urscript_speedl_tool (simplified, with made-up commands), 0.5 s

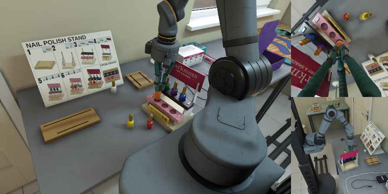R 92 441 604, 0 100 0, -74 0 -67, 13. Base. Camera 582, 5 64 77, 100 -8 0

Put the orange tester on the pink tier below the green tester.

speedl(in_tool([0.001, -0.002, 0.022, 0.01, -0.01, 0.00]), a=5)
rq_move(242)
set_base([0.000, 0.000, 0.000])
